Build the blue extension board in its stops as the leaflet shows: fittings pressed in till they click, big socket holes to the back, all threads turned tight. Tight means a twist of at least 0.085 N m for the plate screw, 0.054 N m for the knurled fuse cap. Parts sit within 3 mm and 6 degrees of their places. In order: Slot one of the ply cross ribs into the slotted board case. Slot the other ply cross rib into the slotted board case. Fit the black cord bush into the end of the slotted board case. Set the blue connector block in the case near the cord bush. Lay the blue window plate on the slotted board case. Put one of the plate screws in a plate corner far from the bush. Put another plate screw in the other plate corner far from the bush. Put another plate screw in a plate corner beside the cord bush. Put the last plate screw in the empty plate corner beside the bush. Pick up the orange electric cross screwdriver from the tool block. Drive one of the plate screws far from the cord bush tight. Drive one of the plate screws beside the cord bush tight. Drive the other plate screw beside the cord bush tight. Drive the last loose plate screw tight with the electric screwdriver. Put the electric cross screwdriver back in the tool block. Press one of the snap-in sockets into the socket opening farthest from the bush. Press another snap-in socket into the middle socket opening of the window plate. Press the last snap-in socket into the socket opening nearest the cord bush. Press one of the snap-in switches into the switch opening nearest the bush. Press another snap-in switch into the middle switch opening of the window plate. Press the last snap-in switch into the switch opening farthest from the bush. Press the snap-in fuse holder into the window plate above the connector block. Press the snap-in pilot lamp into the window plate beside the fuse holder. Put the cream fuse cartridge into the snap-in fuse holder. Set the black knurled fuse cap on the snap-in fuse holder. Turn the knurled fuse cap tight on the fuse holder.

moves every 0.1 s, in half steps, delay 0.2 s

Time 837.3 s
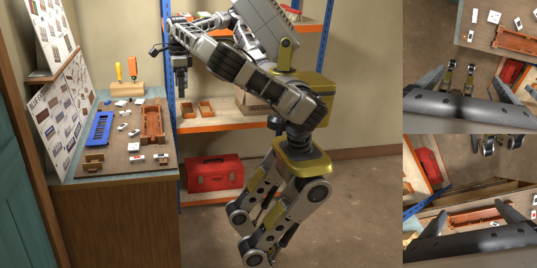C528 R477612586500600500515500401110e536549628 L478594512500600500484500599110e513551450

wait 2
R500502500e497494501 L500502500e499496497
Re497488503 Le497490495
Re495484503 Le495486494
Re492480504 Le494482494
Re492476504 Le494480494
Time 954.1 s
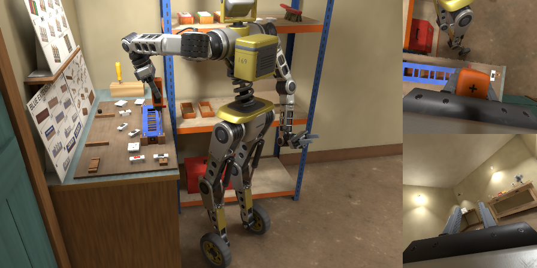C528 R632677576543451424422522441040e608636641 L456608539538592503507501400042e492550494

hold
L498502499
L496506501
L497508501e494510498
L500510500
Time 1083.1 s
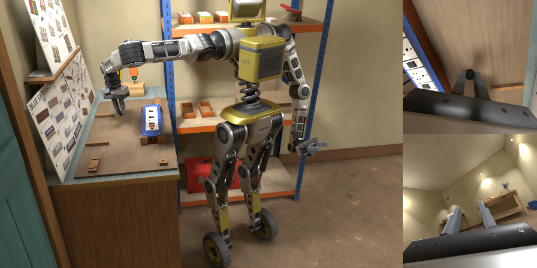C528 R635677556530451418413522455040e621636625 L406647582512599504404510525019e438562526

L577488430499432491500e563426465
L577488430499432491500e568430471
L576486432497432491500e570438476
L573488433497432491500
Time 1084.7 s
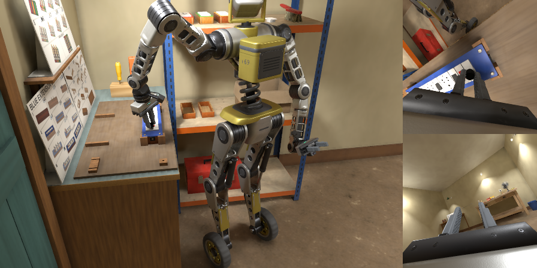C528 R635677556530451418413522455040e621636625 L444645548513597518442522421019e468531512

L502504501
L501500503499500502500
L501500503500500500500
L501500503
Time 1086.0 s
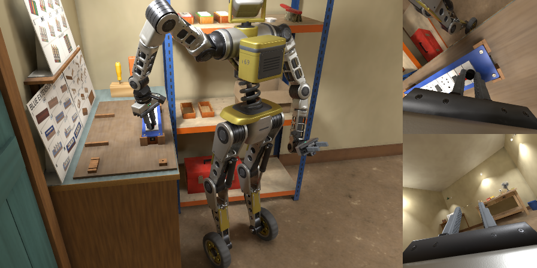C528 R635677556530451418413522455040e621636625 L444646548511598516442519421020e466530514

L499506502484500510500
L499506502490500505500
L499506502496500505500
hold
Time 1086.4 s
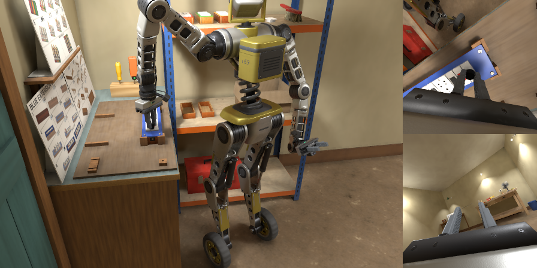C528 R635677557530451418413522455040e621636625 L444646548502600502441502419019e458524524

hold
L499504502500542500500
L499504502500584500500e478492529
L499504502500600500500
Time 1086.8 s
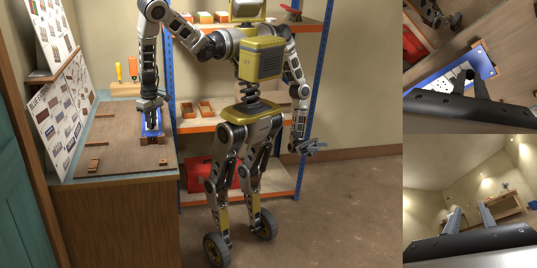C528 R635677556530451418413522455040e621636625 L444646548499600500441500419019e458525524

L499504502500602500500
L499504502500604500500
L499504502500604500500e476492545
L499504502500602500500
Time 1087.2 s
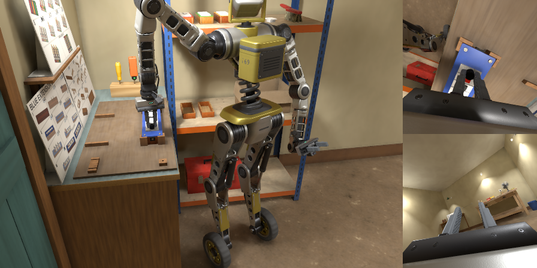C528 R635677556530451418413522455040e621635624 L444646548500600500404500473019e454522531

L499504502500602500500
L499504502500604500500
L499504502500604500500
L499504502500602500500
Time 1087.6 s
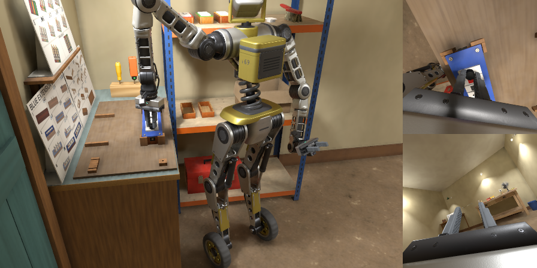C528 R635677556530451418413522455040e621636625 L444646548500600500412500547019e449520541

L499504502500602500500
L499504502500604500500
L499504502500604500500
L499504502500602500500
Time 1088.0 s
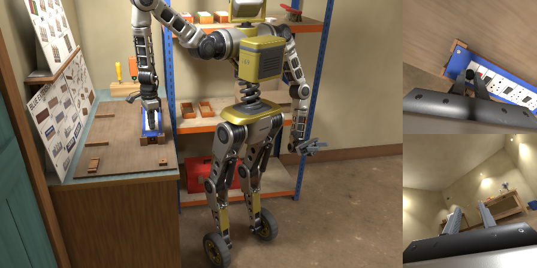C528 R635677556530451418413522455040e621636625 L444646548500600500468500595019e447519545

L499504502500602500500e497504495
L499504502500604500500
L499504502500598500500
L499504502500562500500e500504494
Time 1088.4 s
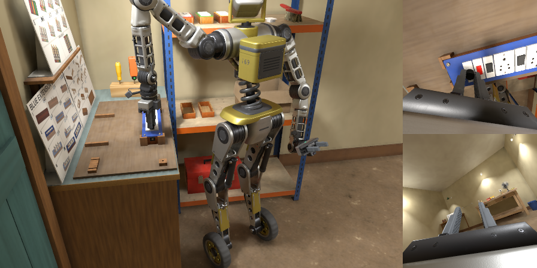C528 R635677556530451418413522455040e621635625 L444646548500600500542500591019e447519547

hold
hold
hold
L500500500
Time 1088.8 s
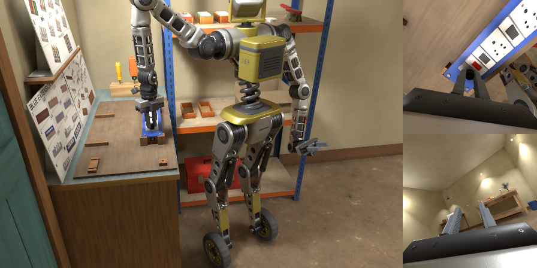C528 R635677556530451418413522455040e621636625 L444646548500600500578500563019e447519547

hold
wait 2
L500500500500500500512
hold
L500500500500498500500
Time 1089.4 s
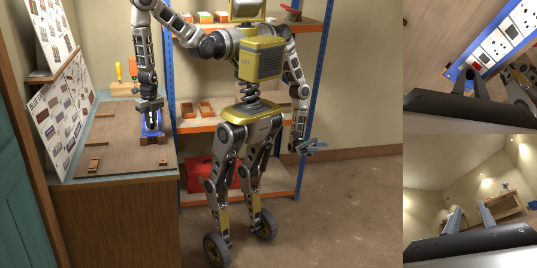C528 R635677556530451418413522455040e621636625 L444646548500600500578500563020e447519546

L499502502500464500500
L499502502500420500500
L500500500500396500500
L500500500500392500500
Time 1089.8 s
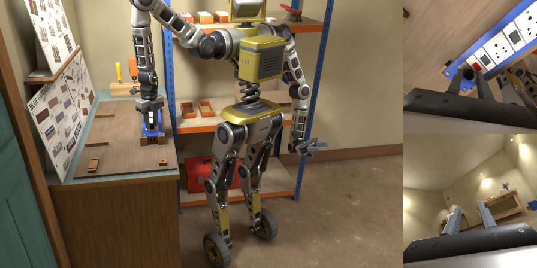C528 R635677556530451418413522455040e621635625 L444647548500600500565500576031e447519546

L500500500502392501500
L500500500500392500500
L500500500500392500500
L500500500500392500500
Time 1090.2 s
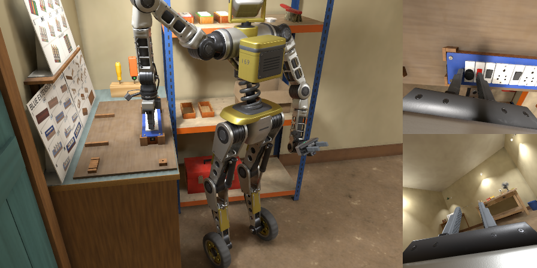C528 R635677556530451418413522455040e621636625 L444647548500600500489499599031e449520541

L500502500500392500500
L500502500500392500500e521514460
L498500499500392500500
L500498500500392500500
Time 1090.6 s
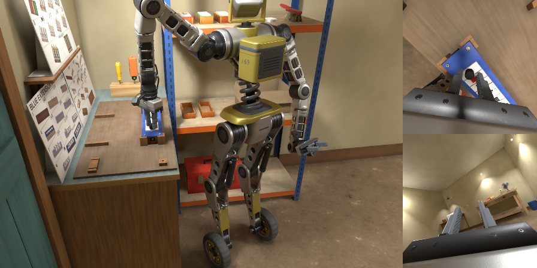C528 R635677556530451418413522455040e621636625 L444647548500600500420500560031e454522530

L501500498500392500500
L501500498500392500500
L498500499500390500500
L500500500500390500500
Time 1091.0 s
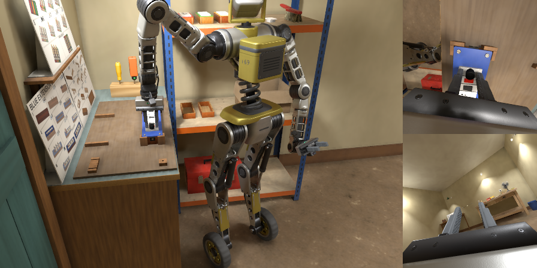C528 R635677556530451418413522455040e622636625 L444647548500600500401500484031e458525524

L500500500500392500500
L500500500500392500500
L500500500500390500500
L500500500500390500500
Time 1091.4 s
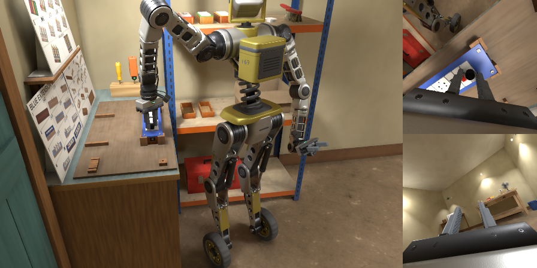C528 R635677556530451418413522455040e622636625 L444647548500600500444500417031e462528519

L500500500500390500500
L500500500500390500500e513518479
L500500500500392500500
L500500500500394500500
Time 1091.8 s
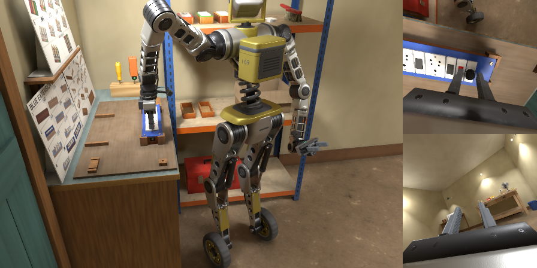C528 R635677556530451418413522455040e622636625 L444647548500600500523500403031e464531515

L500500500500428500500
L500500500500470500469
hold
hold
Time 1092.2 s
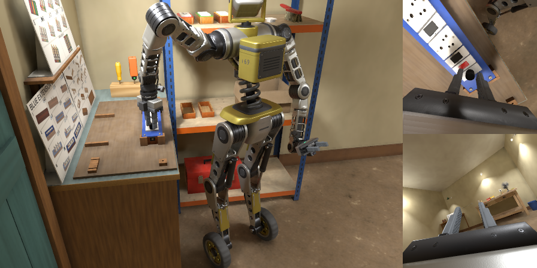C528 R635677556530451418413522455040e621635624 L444647548500600500575500434030e467534511

hold
L499500502500504500500
L499500502500538500500
L499502502500580500500
L499502502500602500500
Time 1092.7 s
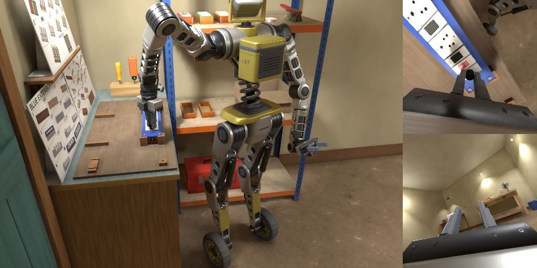C528 R635677556530451418413522455040e621635624 L444647548500600500575500434019e467534511

L499502502500608500500e489490513
L499502502500610500500
L499502502500610500500
L499502502500610500500
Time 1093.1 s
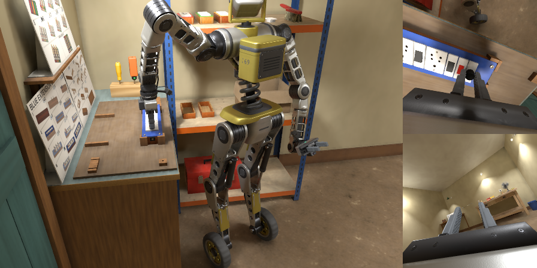C528 R635677556530451418413522455040e621636625 L444647548500600500517500401019e464531514

L499502502500610500500
L499502502500610500500
L499502502500610500500
L499502502500610500500
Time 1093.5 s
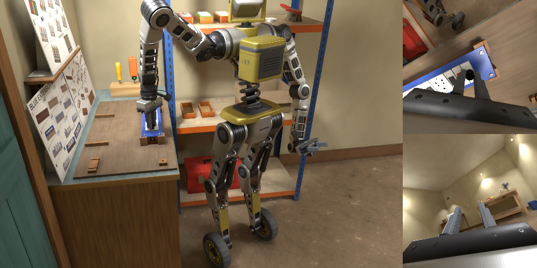C528 R635677556530451418413522455040e621636625 L444647548500600500440500420019e462528518

L499502502500610500500
L499502502500610500500
L499502502502608501500
L499500502502608501500
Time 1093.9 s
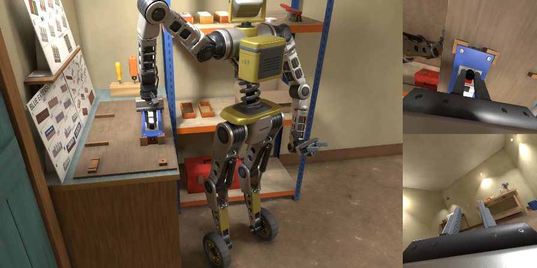C528 R635677556530451418413522455040e621636625 L444647548500600500401500490019e458525524

L499500504500610500500
L501500503500610500500e476488543
L501500503502610501500
L501500503502610501500e476490549
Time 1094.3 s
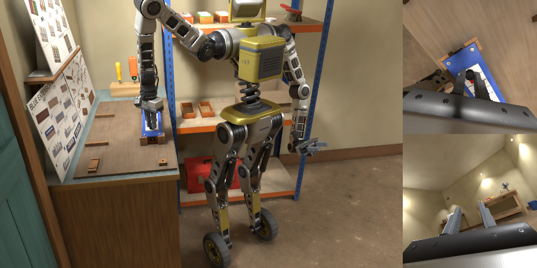C528 R635677556530451418413522455040e621636625 L444647548500600500424500565019e454522531

L501500503500610500500
L501500503500608500500
L501502503502608501500
L501502503502610501500
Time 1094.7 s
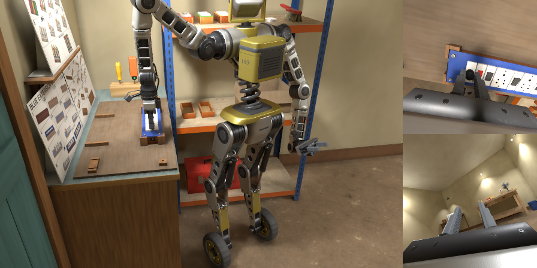C528 R634677556530451418413522455040e621636625 L444647548500600500496500600019e449520541

L501500503501606498500
L501500503501572498500
L502500501500530500500
hold
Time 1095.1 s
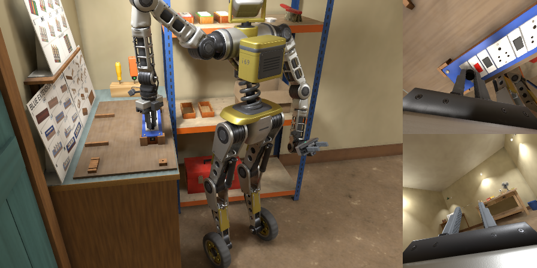C528 R635677556530451418413522455040e621636625 L444647548500600500569500572019e447520545

hold
L502500501501498498512
hold
hold
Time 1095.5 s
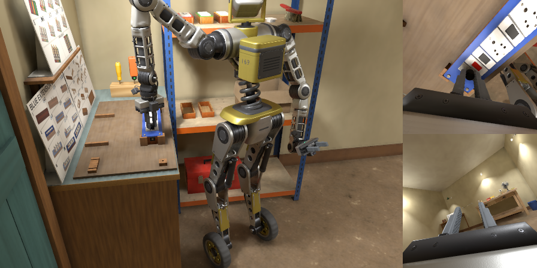C528 R635677556530451418413522455040e621636625 L444647548500600500578500562019e447520546

L498500499
L498500499499482502500
L498500499499442502500
L500500500500406500500
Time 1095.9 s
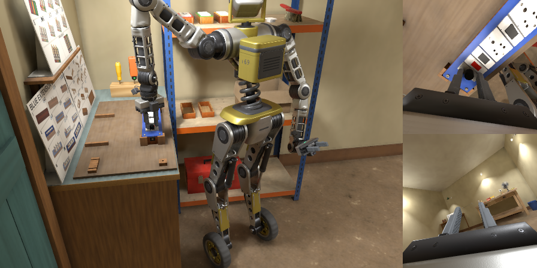C528 R635677556530451418413522455040e621636625 L444647548501600500578499563031e446520546

L500500500500392500500
L500500500500392500500
L500500500502392501500e513504471
L500500500500392500500
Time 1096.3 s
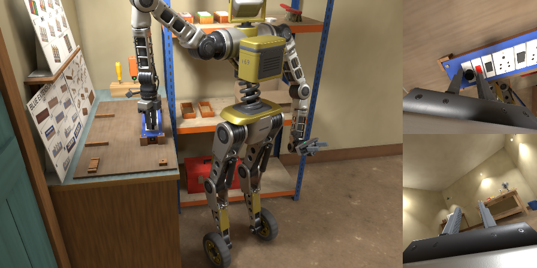C528 R635677556530451418413522455040e621636625 L444647548500600500529500596031e448520543

L500500500500392500500
L500500500500392500500
L500500500500392500500
L500500500500392500500
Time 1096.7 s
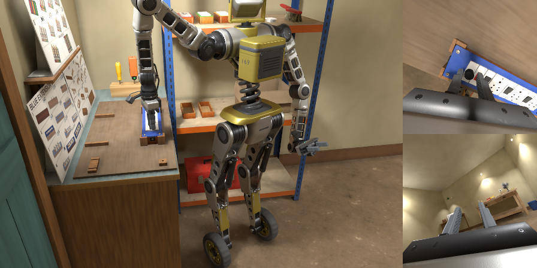C528 R635677556530451418413522455040e621636625 L444647548500600500451500587031e452521535

L500500500500392500500
L501500498500392500500
L501500498500390500500
L500500500500390500500
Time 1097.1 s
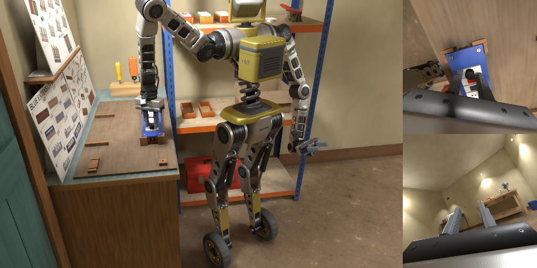C528 R635677556530451418413522455040e621636625 L444647548500600500403500524031e457525525

L500500500500392500500
L500500500500392500500
L500500500500390500500
L500500500500390500500
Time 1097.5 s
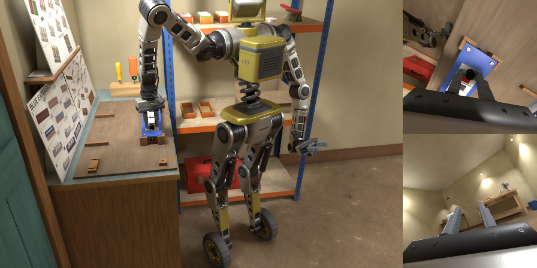C528 R635677556530451418413522455040e621636625 L444647548500600500416500446031e461528519

L498500499500390500500
L498500499500392500500
L500500500498392499500
L500500500500390500500e514518481
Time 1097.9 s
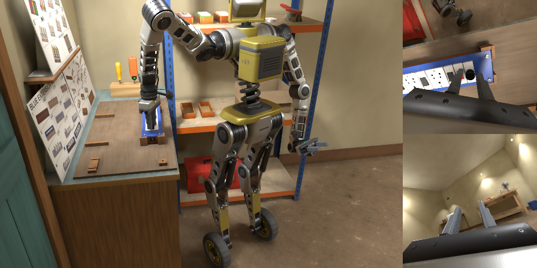C528 R635677556530451418413522455040e621636625 L444647548500600500482500402031e464531515

L502500501500390500500
L500500500500408500500
L500500500500450500500
L500500500500484500469
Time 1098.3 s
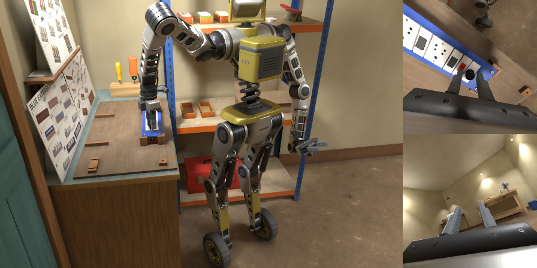C528 R635677556530451418413522455040e621636625 L444647548500600500559500420031e467534511

hold
hold
hold
L500500500500518500500
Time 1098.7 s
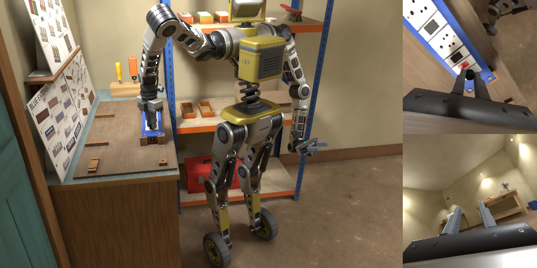C528 R635677556530451418413522455040e621636625 L444647548500600500576500435020e467535511

L500500500500560500500
L500500500500594500500
L500500500500606500500
L499500502500608500500
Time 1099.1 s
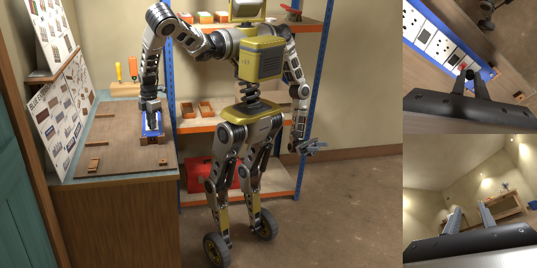C528 R635677556530451418413522455040e621636625 L444647548500600500554500416020e466534511

L499500502500610500500e489490513
L499500502500610500500
L499500502500610500500
L499500502500610500500
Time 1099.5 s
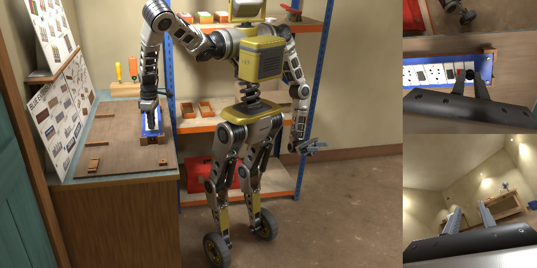C528 R635677556530451418413522455040e621636625 L444647548500600500476500403020e464531515

L499500502500610500500
L499500502500610500500
L499500502500610500500
L499500502502610501500
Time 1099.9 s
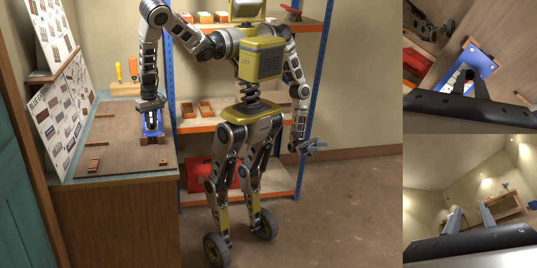C528 R635677556530451418413522455040e621636625 L444647548500600499413500451020e461528519

L499500502502610501500
L499500502500608500500
L499500502500608500500
L499500502502610501500e477486541
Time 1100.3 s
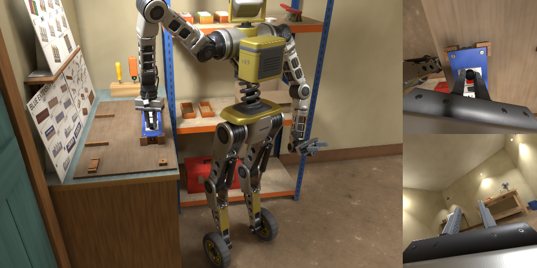C528 R635677556530451418413522455040e621636625 L444647548500600500405500530020e457525525

L499500502502610501500
L499500502500610500500
L501500503500608500500
L501500503500608500500
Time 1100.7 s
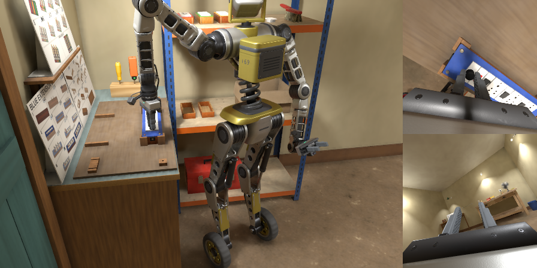C528 R635677556530451418413522455040e621635625 L444647548500600500456500590020e452522533

L501500503500610500500
L501500503500610500500
L501500503501610498500
L499500502503594499500
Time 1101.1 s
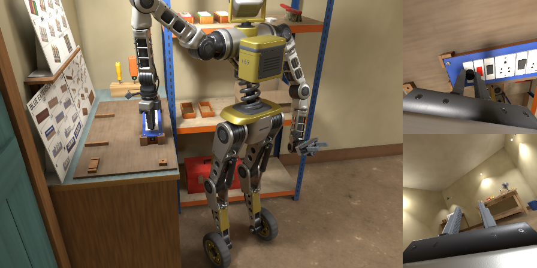C528 R634677556530451418413522455040e621636625 L444647548500600500535500594020e448520542

L499500502502552501500
hold
L502500501500504500500
hold
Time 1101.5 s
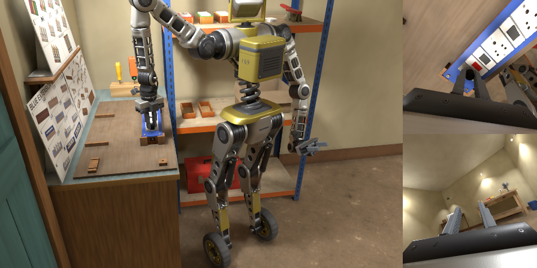C528 R635677556530451418413522455040e621636625 L444647548500600500577500564020e447520545

hold
L502500501500502500511
hold
L500500500
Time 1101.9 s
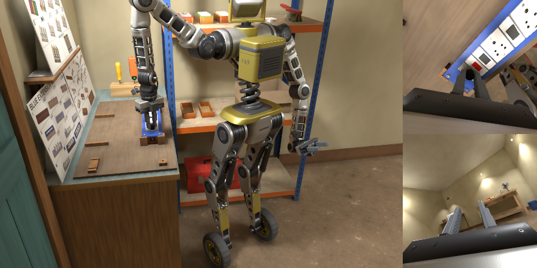C528 R635677556530451418413522455040e621636625 L444647548500600500578500563019e447520545

hold
L498500499500482500500
L500500500500442500500
L500500500500408500500
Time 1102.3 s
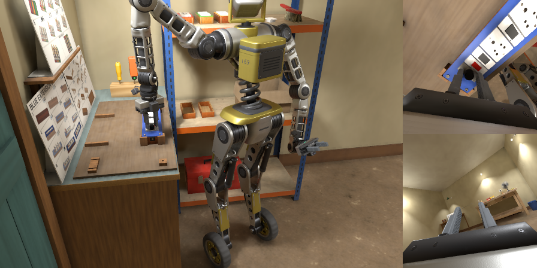C528 R635677556530451418413522455040e621636625 L444647548500600500577499563030e447520545

L501500498500396500500
L500500500500394500500e511502478
L500500500500394500500
L500500500500410500500
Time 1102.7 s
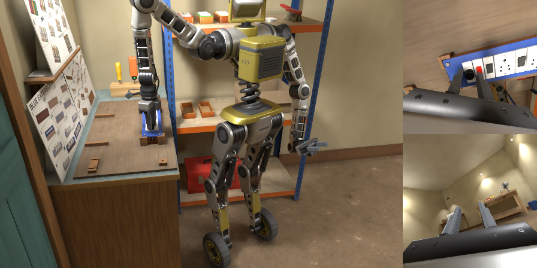C528 R635677556530451418413522455040e621636625 L444647548500600501521499598030e448520542

L500500500500452500500
L500500500500486500469
hold
hold
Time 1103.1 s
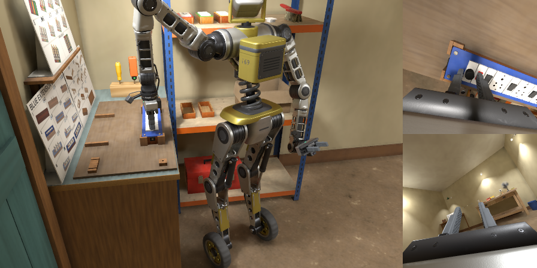C528 R635677556530451418413522455040e622636625 L444647548500600500470500595030e451521536

hold
L499500502500518500500
L499500502500558500500
L499500502500594500500
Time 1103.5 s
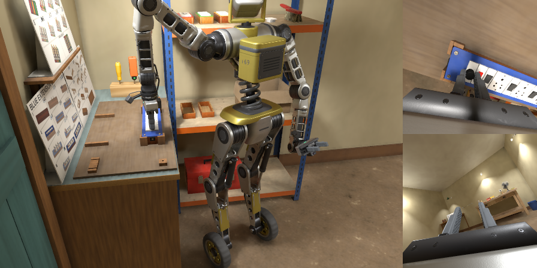C528 R635677556530451418413522455040e622636625 L444647548500600500471500596020e451521536

L499500502500608500500
L499500502500610500500
L499500502500610500500
L499500502500592500500
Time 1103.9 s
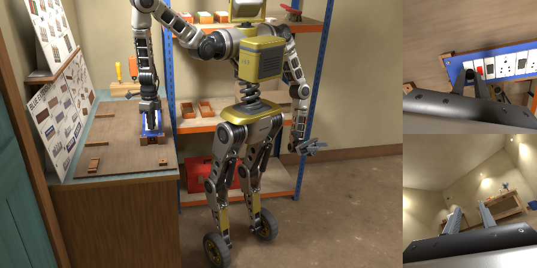C528 R635677556530451418413522455040e621636625 L444647548500600500536500593021e448520542

L501500503500552500500
hold
hold
L501500503503502499511
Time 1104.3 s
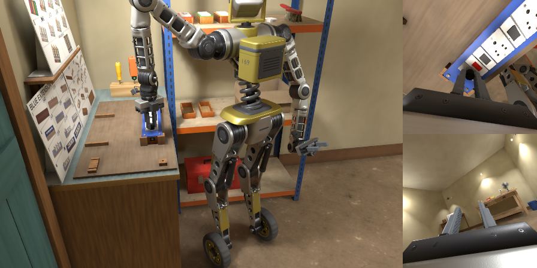C528 R634677556530451418413522455040e621636625 L444647548500600500577500564020e447520545

hold
L502500501500502500500
hold
hold
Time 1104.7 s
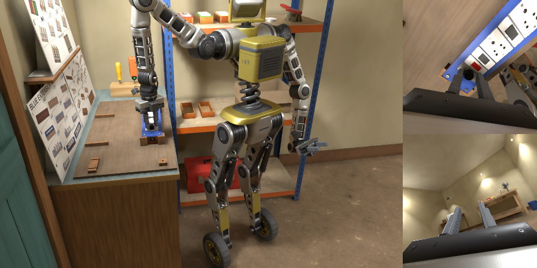C528 R635677556530451418413522455040e621636625 L444647548500600500578499563031e447520546

hold
hold
Le503500490
hold
Le504502487
